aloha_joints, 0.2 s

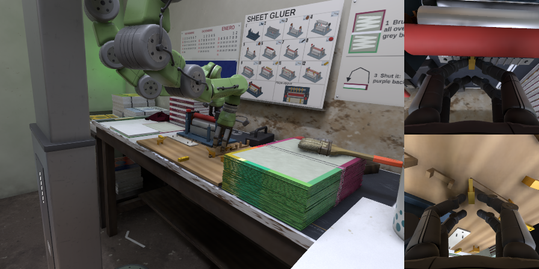R joints -13 -16 68 41 150 119 -60, 459 -62 891, -9 15 -98, -83 -56 -1, 19, tips 18 -17 146, 18 18 147, -18 18 147, -18 -18 147. L joints -13 13 23 74 138 112 67, 614 102 950, 33 3 -94, -3 100 2, 11, tips 18 14 146, 18 -14 145, -18 -8 144, -18 7 144. Torso joints 809. Base. Camera -251 -766 1185, 63 74 -25, 77 -64 5
[-0.231, 0.223, 0.406, 1.290, 2.400, 1.950, 1.174, 0.09, 0.018, 0.014, 0.146, 0.018, -0.014, 0.145, -0.018, -0.008, 0.144, -0.018, 0.007, 0.144, -0.230, -0.277, 1.178, 0.722, 2.615, 2.069, -1.046, 0.15, 0.018, -0.017, 0.146, 0.018, 0.018, 0.147, -0.018, 0.018, 0.147, -0.018, -0.018, 0.147, 0.809, 0.000, 0.000, 0.000]

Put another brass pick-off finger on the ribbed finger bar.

[-0.231, 0.223, 0.407, 1.290, 2.399, 1.952, 1.172, 0.08, 0.018, 0.013, 0.146, 0.018, -0.013, 0.145, -0.018, -0.008, 0.144, -0.018, 0.006, 0.144, -0.230, -0.277, 1.179, 0.722, 2.615, 2.069, -1.046, 0.13, 0.018, -0.015, 0.146, 0.018, 0.015, 0.147, -0.018, 0.015, 0.147, -0.018, -0.015, 0.147, 0.809, 0.000, 0.000, 0.000]
